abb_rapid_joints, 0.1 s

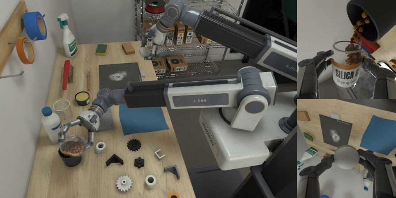R joints -60 104 234 0 -77 -137, 425 477 271, 23 39 -89, -92 -22 -33, 52, tips 0 -35 145, 12 33 146, -12 34 146. L joints 69 73 150 92 77 -119, 48 814 142, -83 55 -10, -33 -62 -71, 63, tips 0 41 145, 12 -39 147, -12 -39 146. Torso joints 702. Camera -424 639 817, 69 -15 -70, -18 -98 4
T_ROB_R: MoveAbsJ [-59.9,103.9,234.1,-0.2,-76.6,-136.6], vmax, fine, tool0;
T_ROB_R: g_MoveTo 51.6;
T_ROB_R: Set_thumb [0.0,-35.3,145.0];
T_ROB_R: Set_index [11.5,33.3,146.4];
T_ROB_R: Set_middle [-11.5,33.5,146.4];
T_ROB_L: MoveAbsJ [68.5,73.2,149.5,91.8,76.8,-118.6], vmax, fine, tool0;
T_ROB_L: g_MoveTo 63.0;
T_ROB_L: Set_thumb [0.0,40.7,145.3];
T_ROB_L: Set_index [11.5,-39.4,146.5];
T_ROB_L: Set_middle [-11.5,-39.4,146.5];
Set_torso [702.3];

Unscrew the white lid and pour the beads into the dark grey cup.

T_ROB_R: g_MoveTo 36.8;
T_ROB_R: Set_thumb [0.0,-7.0,136.2];
T_ROB_R: Set_index [11.5,11.6,140.6];
T_ROB_R: Set_middle [-11.5,10.6,140.4];
T_ROB_L: MoveAbsJ [68.1,72.8,157.9,90.2,78.2,-124.6], vmax, fine, tool0;
T_ROB_L: g_MoveTo 48.1;
T_ROB_L: Set_thumb [0.0,11.0,138.1];
T_ROB_L: Set_index [11.5,-16.6,142.6];
T_ROB_L: Set_middle [-11.5,-16.7,142.6];
